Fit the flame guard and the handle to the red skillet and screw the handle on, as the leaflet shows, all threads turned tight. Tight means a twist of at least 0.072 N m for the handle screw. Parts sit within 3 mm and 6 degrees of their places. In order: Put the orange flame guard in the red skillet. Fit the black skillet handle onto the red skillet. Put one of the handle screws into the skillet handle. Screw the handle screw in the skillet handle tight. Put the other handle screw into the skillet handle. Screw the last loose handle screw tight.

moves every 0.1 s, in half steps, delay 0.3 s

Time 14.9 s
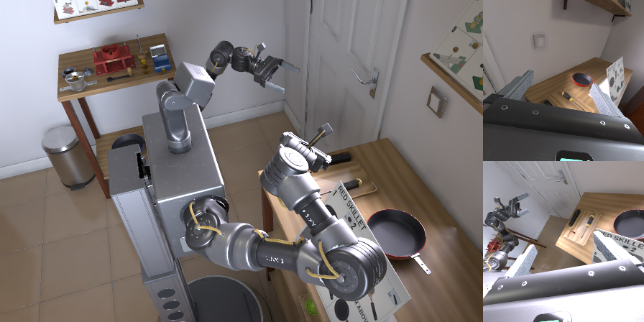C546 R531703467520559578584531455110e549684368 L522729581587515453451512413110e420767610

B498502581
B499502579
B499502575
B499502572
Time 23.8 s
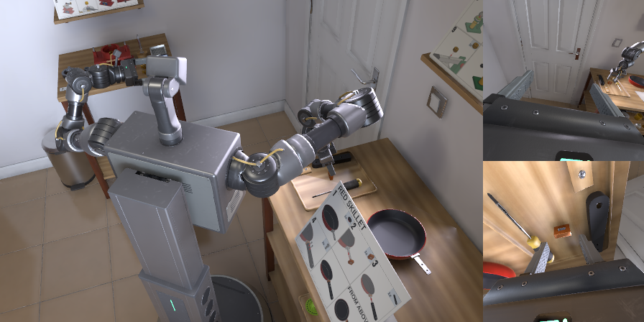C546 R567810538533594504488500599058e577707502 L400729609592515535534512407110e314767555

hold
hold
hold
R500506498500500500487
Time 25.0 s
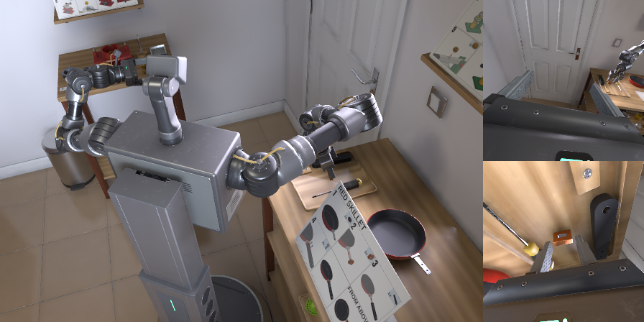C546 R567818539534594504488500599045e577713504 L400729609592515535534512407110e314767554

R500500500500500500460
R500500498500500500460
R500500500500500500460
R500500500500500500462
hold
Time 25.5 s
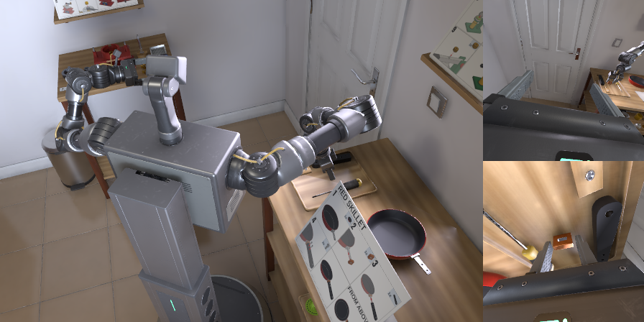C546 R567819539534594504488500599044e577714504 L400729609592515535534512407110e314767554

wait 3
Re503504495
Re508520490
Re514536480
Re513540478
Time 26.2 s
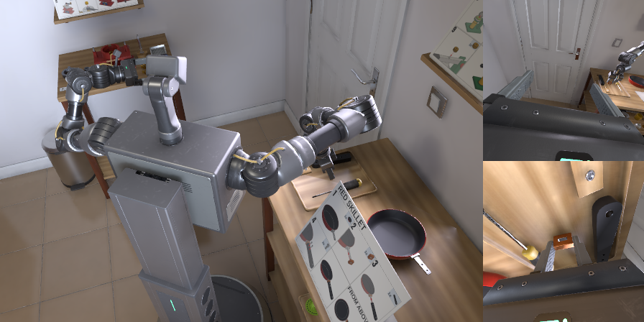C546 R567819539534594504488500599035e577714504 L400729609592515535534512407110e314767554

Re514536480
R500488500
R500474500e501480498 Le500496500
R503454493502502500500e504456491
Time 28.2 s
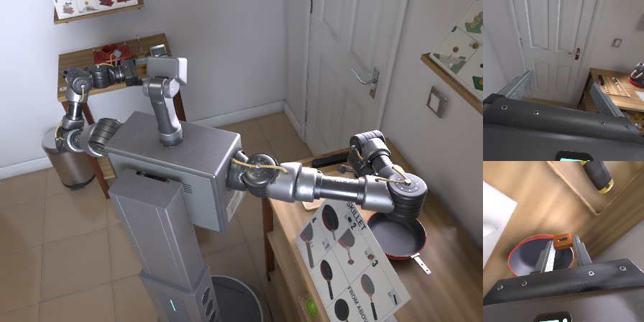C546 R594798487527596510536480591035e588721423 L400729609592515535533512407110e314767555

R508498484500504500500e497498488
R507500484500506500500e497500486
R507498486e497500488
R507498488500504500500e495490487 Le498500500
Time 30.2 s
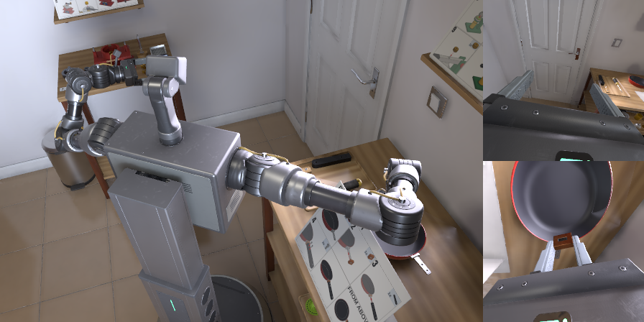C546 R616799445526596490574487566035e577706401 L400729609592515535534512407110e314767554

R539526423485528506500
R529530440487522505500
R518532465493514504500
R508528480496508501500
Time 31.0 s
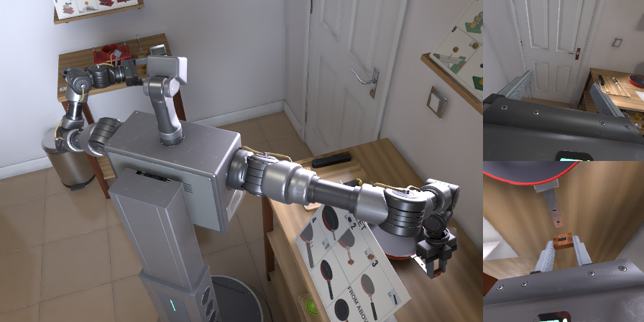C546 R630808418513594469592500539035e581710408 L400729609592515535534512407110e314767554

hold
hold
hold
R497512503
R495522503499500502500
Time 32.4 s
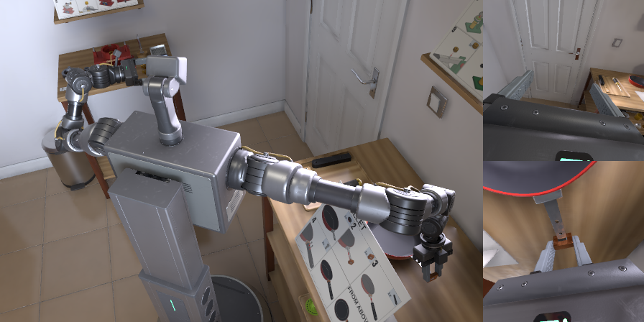C546 R629814419512594468592501539035e583713410 L400729609592515535534512407110e314767554

hold
R500498502
R501498504502498500500
R500498508
R496498511
R493500514
R493500514
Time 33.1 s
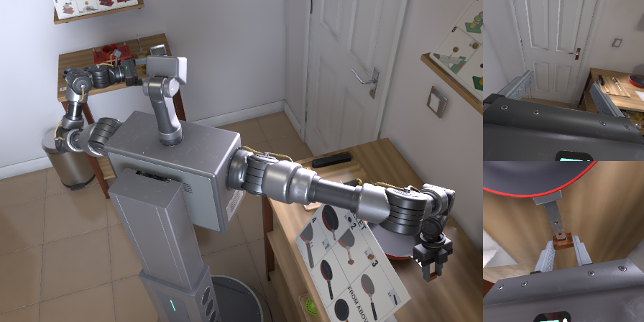C546 R629814420513594469592500540035e582712410 L400729609592515535534512407110e314767554

R496500511
R497500507
hold
hold
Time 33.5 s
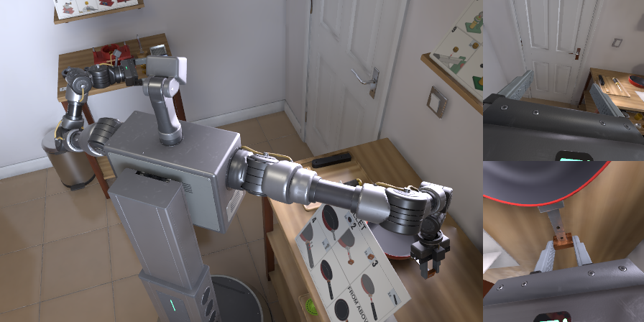C546 R628814422513594469592500540035e583713411 L400729609592515535534512407110e314767554

hold
R496498509
R492498518
R489500525
R489500525
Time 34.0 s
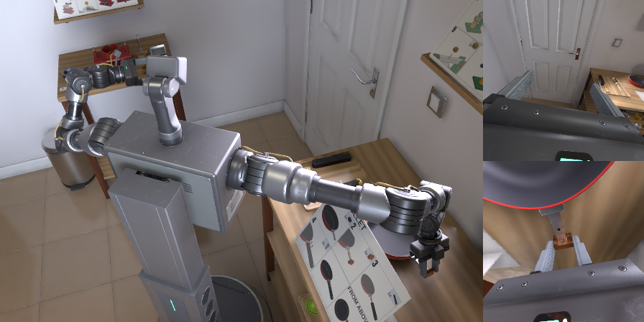C546 R627814423513594469592500540035e583713411 L400729609592515535534512407110e314767554

R489500525
R490500527
R488500527
R488500527
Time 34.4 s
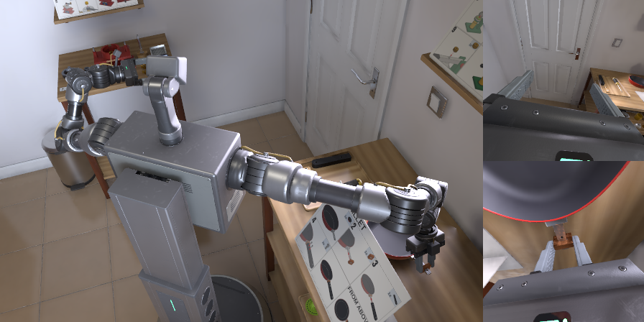C546 R625814428513594469592500540035e584714412 L400729609592515535534512407110e314767554

R489498525
R492498520
R493500516
R495500512
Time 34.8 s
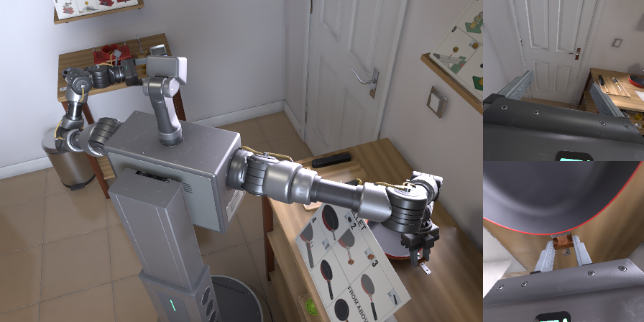C546 R623814434513594469592500540035e585716414 L400729609592515535534512407110e314767554

hold
hold
hold
R500500502500500500514
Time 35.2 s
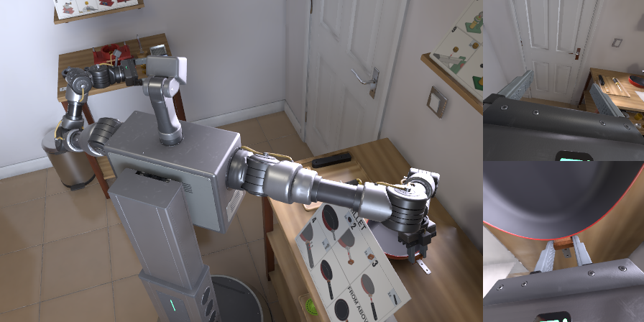C546 R622814436513594469592501540035e585717415 L400729609592515535534512407110e314767554

hold
hold
hold
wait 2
R498488500
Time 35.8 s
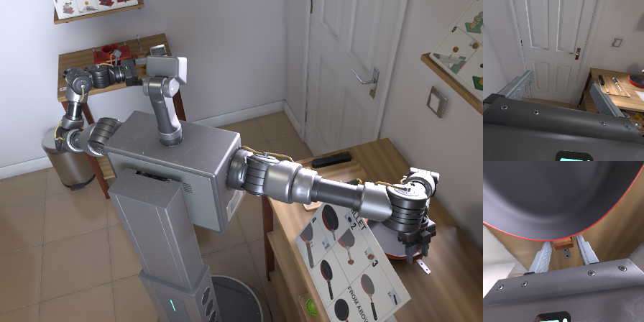C546 R622814436513594469592501540049e585717416 L400729609592515535534512407110e314767554

R499468502501502498500
R495452514505506497500
R490448529509510494500
R484454547514516490500e494478493
R480468562520520489500e498478500
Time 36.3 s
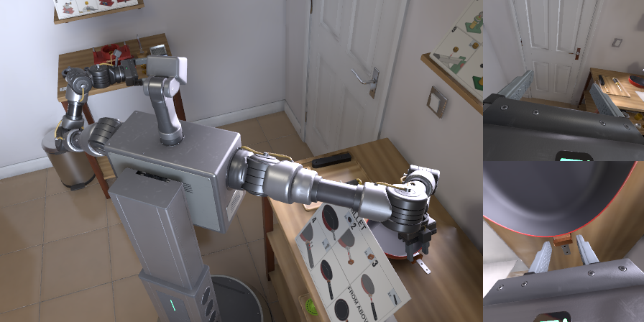C546 R621808437514594470592499538049e584715413 L400729609592515535534512407110e314767554

R476480573524524488500e499480502
R474486582525526486500e501486506
R474492580526528488500e505496511
R474494582526528488500
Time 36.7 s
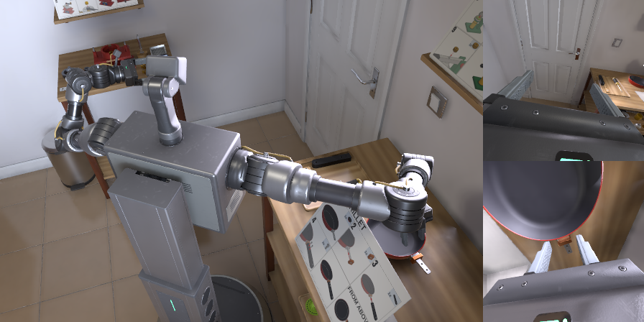C546 R617801449518597481596487524049e584710413 L400729609592515535534512407110e314767554

R474496582528530489500
R473496585527530492500
R473496585525530494500
R473498586525530494500
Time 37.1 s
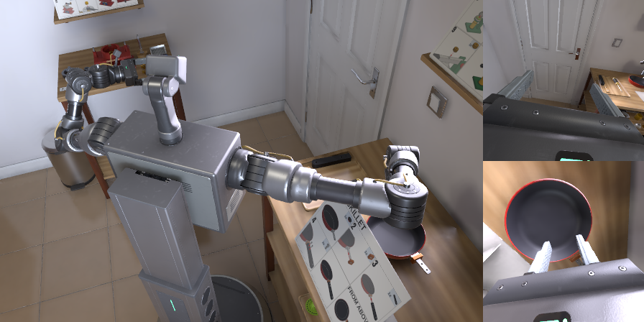C546 R612799466524597495597476501049e585711415 L400729609592515535534512407110e314767554

R473498586524532496500
R471498587522532499500
R475500576519530502500
R483502558515522501500e512526542
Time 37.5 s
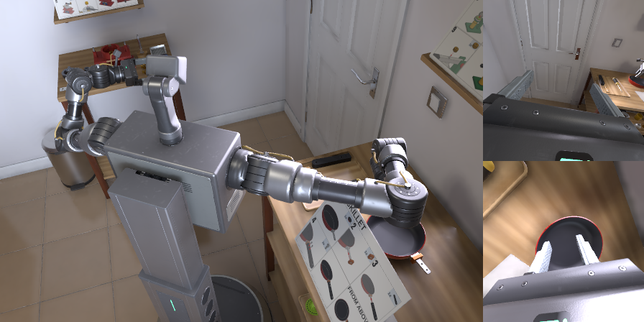C546 R606799483527596506594475475049e588718421 L400729609592515535534512407110e314767554

R488502544509516502500e508508535 Le498500499
R488500538507514503500e510500535
R488498536507514503500e509500531
R483502549509520504500e510502543
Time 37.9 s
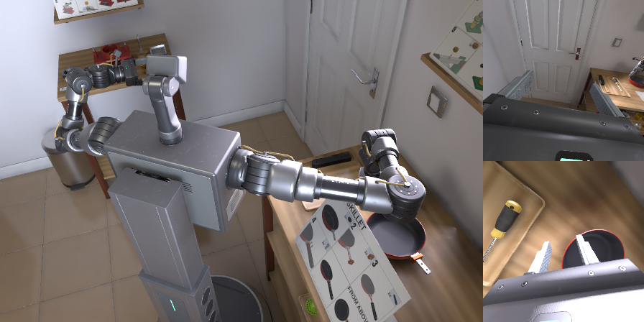C546 R601799496528595511588479457049e590724430 L400729609592515535534512407110e314766554

R478502571512528507500e511504565
R473504586511534512500e512504584
R472506589510536514500e508492595
R470506589506536517500e504486596
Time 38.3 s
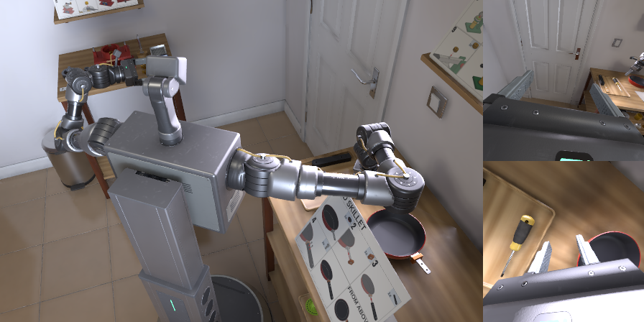C546 R598799507526595514581486444049e592725440 L400729609592515535534512407110e314766554

R471504587504536518500e500482595
R471508585501534520500e494480598
R474510582499534521500e490478595
R475508584497534521500e482474599 Le500498500
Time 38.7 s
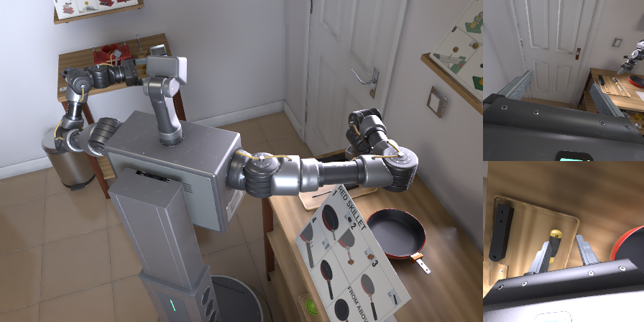C546 R592800525519597512565497424049e592723460 L400729609592515535534512407110e314766554

R474510582494532520500e476474600
R474512580492532520500e469478604 Le505504503
R475514578491532521500e461482604
R478520573491530521500e458494598
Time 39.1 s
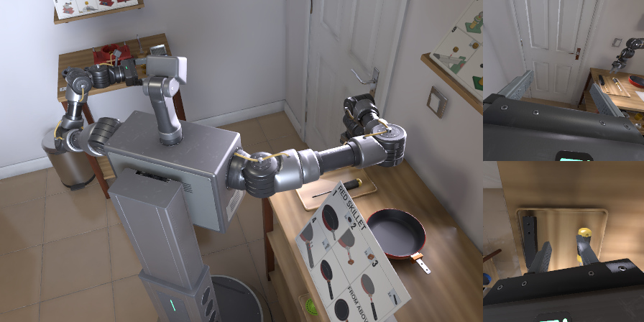C546 R586803542506600506545503411049e588718480 L400729609592516535534512407110e314766554

R480524564492524516500e457514586
R486532544493518512500e465524568
R490534527496512507500e473526543
R497526513499506504500
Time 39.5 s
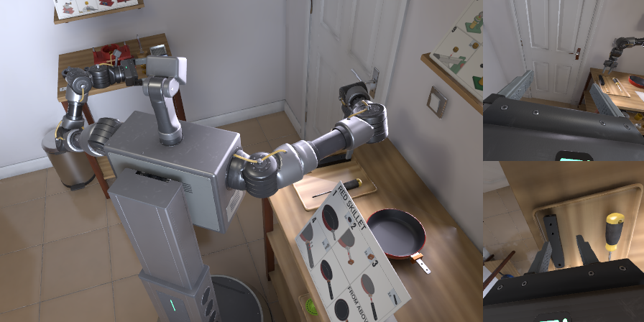C546 R581806557493600499525501403049e580717500 L400729609592515535534512407110e314767555

hold
hold
hold
hold
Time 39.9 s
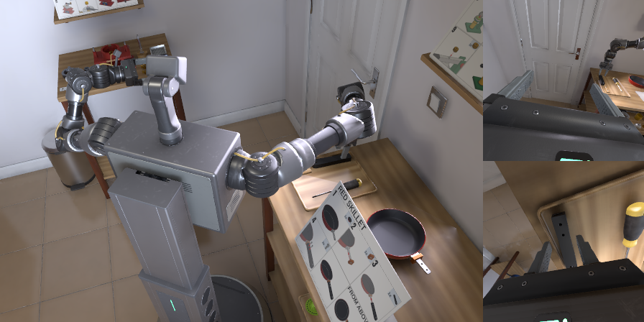C546 R580812561489599498519500402049e576721506 L400729609592515535534512407110e314767554

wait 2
R500510500500500500488
R502522500
R504532499
R504536499
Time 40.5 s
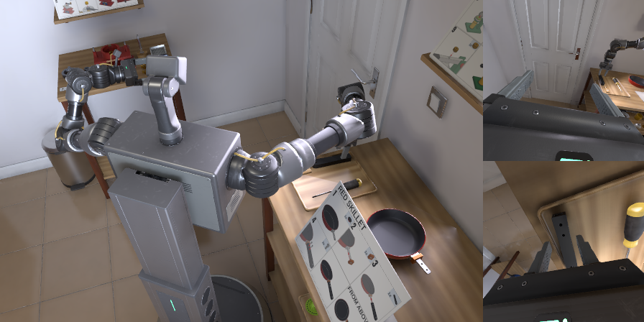C546 R580812561489599498520500402049e576721506 L400729609592515535534512407110e314767554

R502536500
R500532500
R500520500
hold
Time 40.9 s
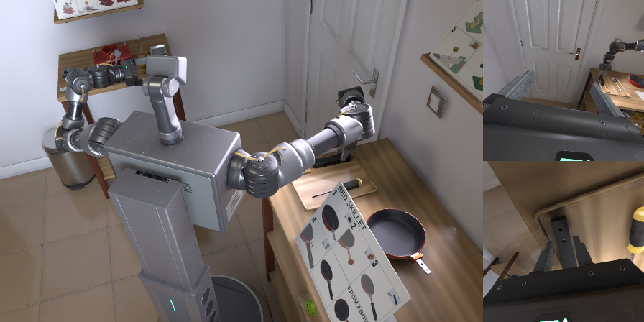C546 R580818561489599498520500402037e575725507 L400729609592515535534512407110e314767554

hold
R500500498500500500463
hold
hold
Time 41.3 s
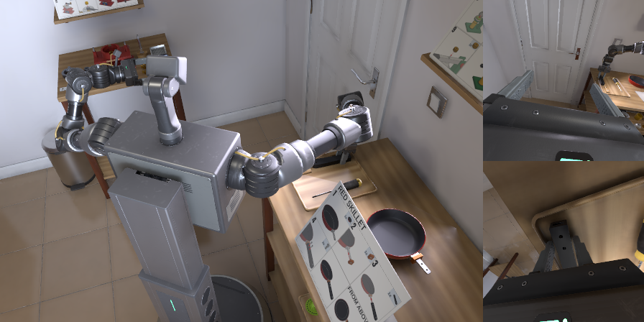C546 R580822561489599498520500402037e574727508 L400729609592515535534512407110e314767554

hold
hold
hold
R500484500
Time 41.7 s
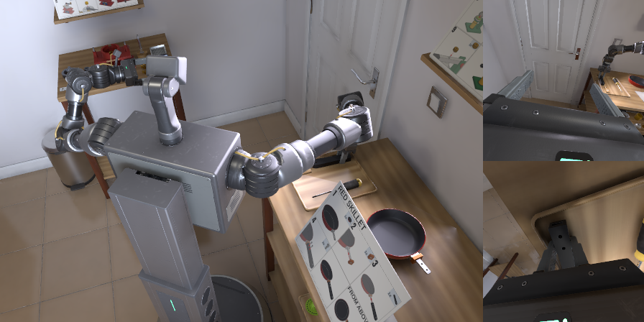C546 R580822561489599498520500402027e574727508 L400729609592515535534512407110e314767554

R501466498
R506444490501496498500
R513434476505492495500
R523432458508486490500
R533438439509480486500
R541446422510474483500
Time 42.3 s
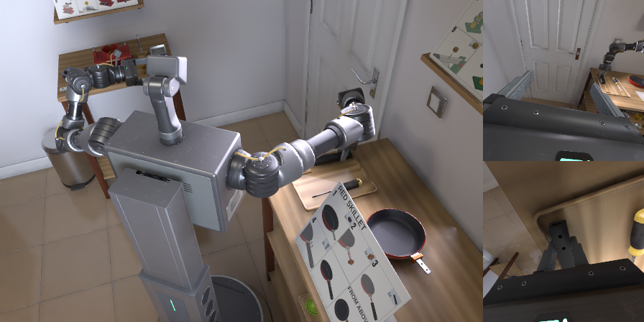C546 R581814559490600498521501402027e578721503 L400729609592515535534512407110e314767554

R547454413509470479500
R548462408509468477500
R548466406507468478500
R547470405503468479500e517488389
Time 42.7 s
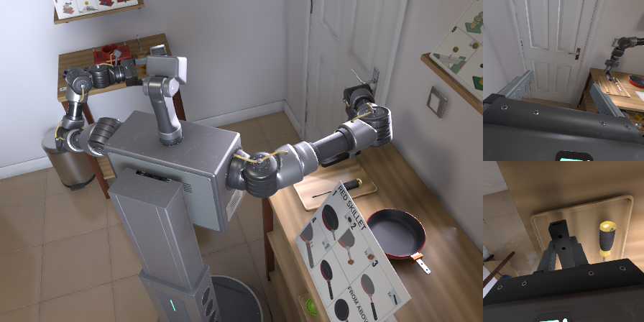C546 R589802546501600505536504407027e588713482 L400729609592515535533512406110e314767554

R547474403499466478500e510490393
R547478403497466478500
R546480401493466479500
R545486397490466482500
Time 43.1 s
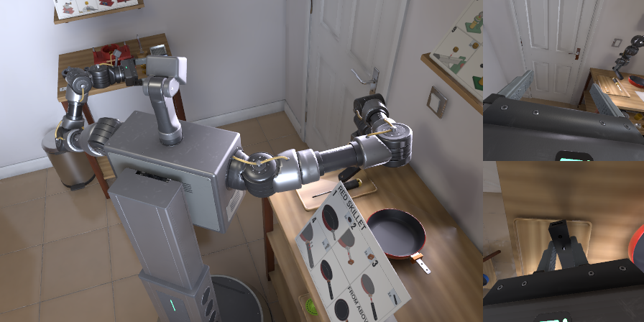C546 R599795527515598512558501418027e592711459 L400729609592515535533512406110e314767554

R543492395488466484500
R543498393487466487500
R539502394483466490500
R532506402484468492500
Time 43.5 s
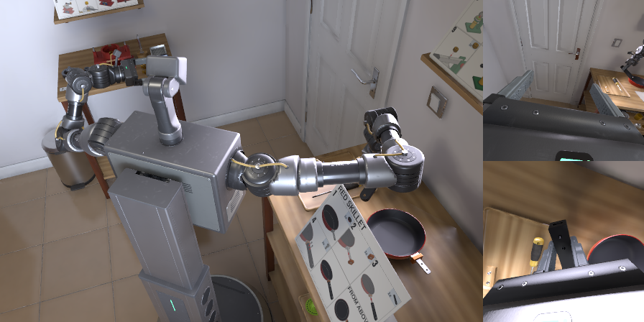C546 R609792507526596512575488435027e591715437 L400729609592515535533512406110e314767554

R527510414485472495500
R525512416483474498500e478518443
R527516405482472500500e476506444 Le500498498
R527518395480468503500e473498439
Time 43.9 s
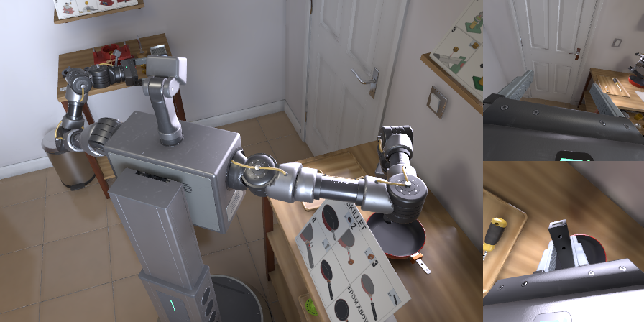C546 R616792486530595509587477457027e587722420 L400729609592515535533512407110e314767554

R526522385479466507500e472490441
R525520387480466509500e474478453 Le498498500
R521522388480466511500e476468460 Le498498500
R519522389482466512500e478462468
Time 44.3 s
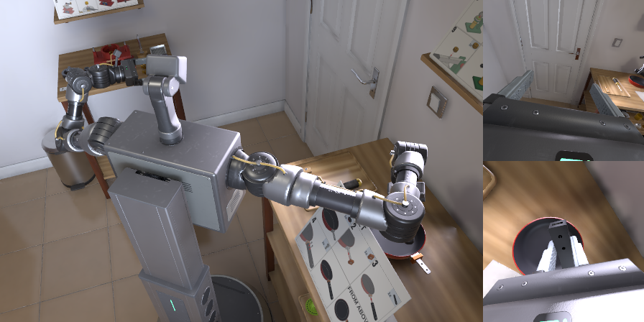C546 R622796466528596503594473479027e582722408 L400729609592515535534512407110e314767554

R519518391485466516500e485468479
R518518387486466518500
R515518388488466517500
R514520392490466517500e498478500
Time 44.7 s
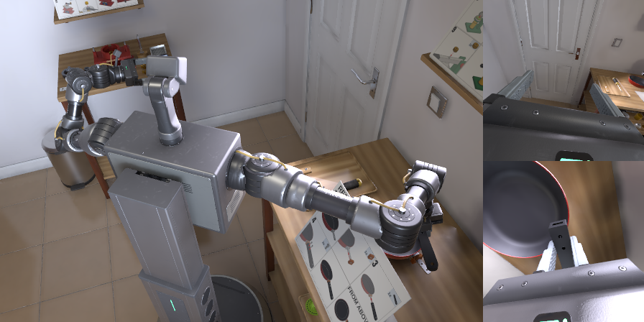C546 R627801443520598496598481506027e577715401 L400729609592515535534512407110e314767554

R510524405492472516500e504486507
R509530424495478512500
R507538451496484507500
R504542472497490505500
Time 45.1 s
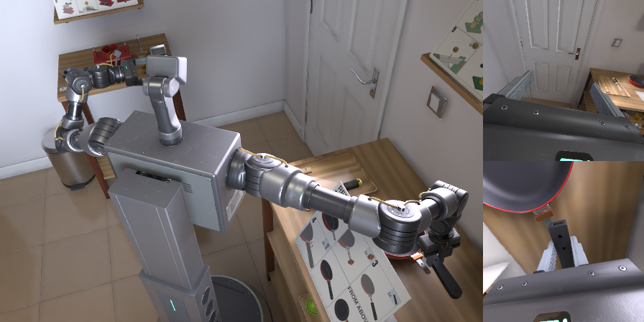C546 R631805421508599492595494530027e577711400 L400729609592515535534512407110e314767554

R500540492
R500530498
R498516500
hold
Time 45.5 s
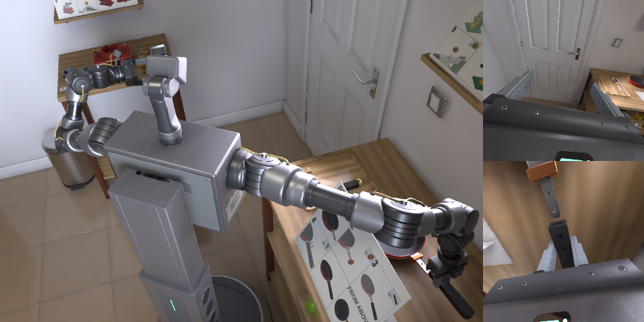C546 R632813412504599490592500540027e579713403 L400729609592515535534512407110e314767554

hold
hold
hold
hold
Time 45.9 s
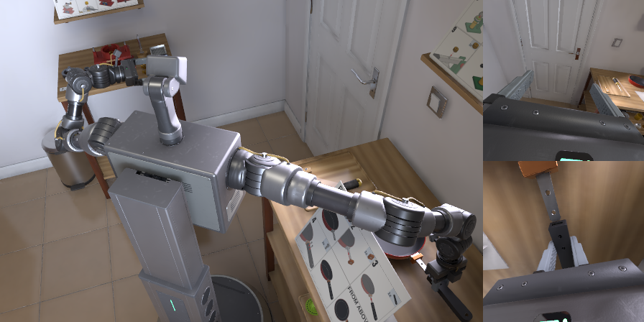C546 R632816412504599490592500539027e579714404 L400729609592515535534512407110e314767554

hold
R500498502
R499498504
R498498509
R495498512
R493498514
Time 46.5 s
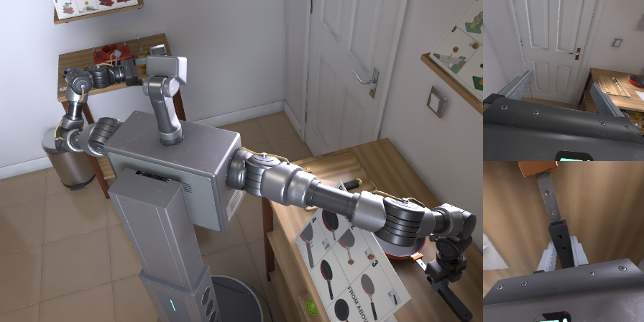C546 R632816412504599490592500539027e579714404 L400729609592515535534512407110e314767554

R493498514
R496498511
R497498507
hold
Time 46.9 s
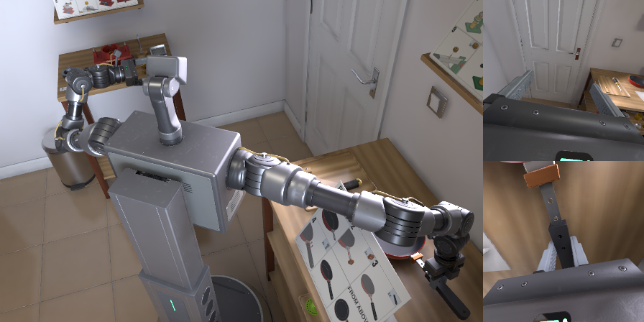C546 R631816414504599490592500539027e579714404 L400729609592515535534512407110e314767554

R499498502
hold
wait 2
R496498507
R492498516
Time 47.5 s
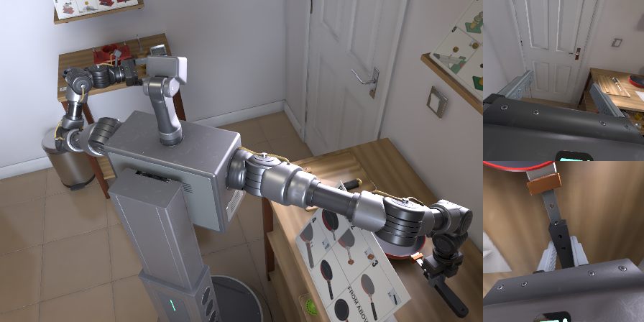C546 R631816415504599490592500539027e579714404 L400729609592515535534512407110e314767554

R489498523
R490498527
R490498527
R488498527
R489498525
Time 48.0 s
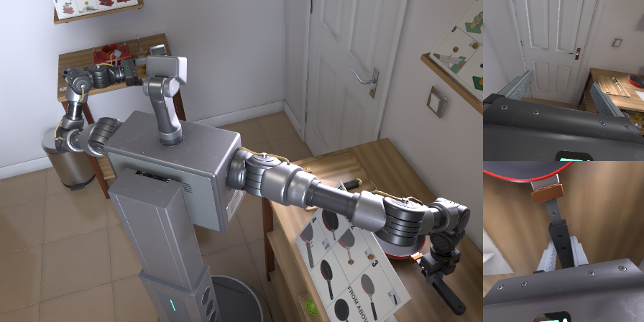C546 R629816419504599490592500539027e579714404 L400729609592515535534512407110e314767554

R491498523
R493498516
R495498512
hold
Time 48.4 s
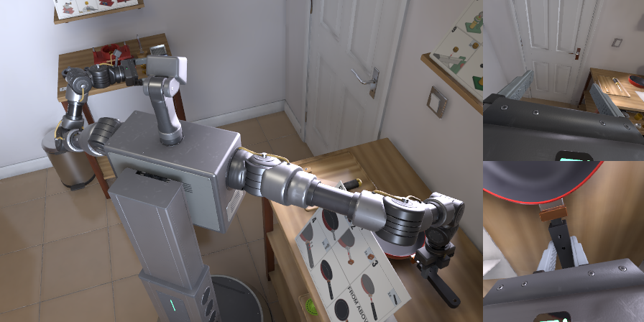C546 R627816424504599490592500539027e580714405 L400729609592515535534512407110e314767554

hold
hold
R497498503
R497496505
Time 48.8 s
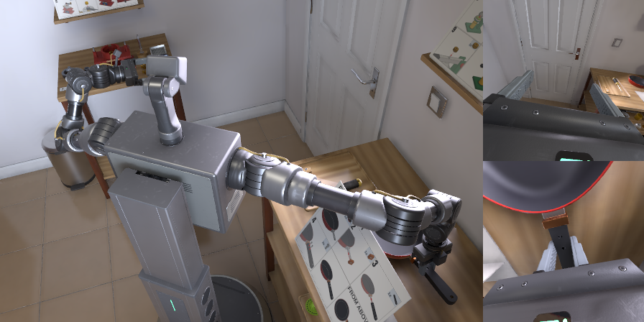C546 R626816426504599490592500539027e580714405 L400729609592515535534512407110e314767554

R497496505
hold
hold
hold
R498498500500500500514
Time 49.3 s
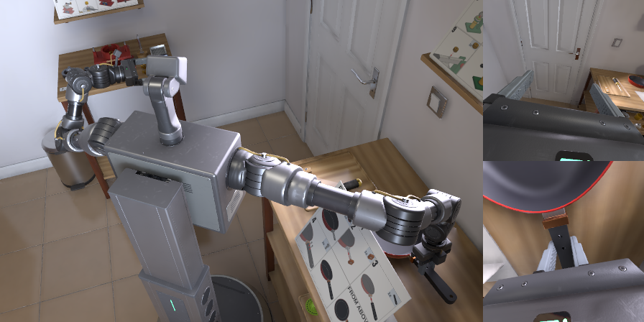C546 R626816426504599490592500539027e580714405 L400729609592515535534512407110e314767554

hold
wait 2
R500500500
hold
R500490502
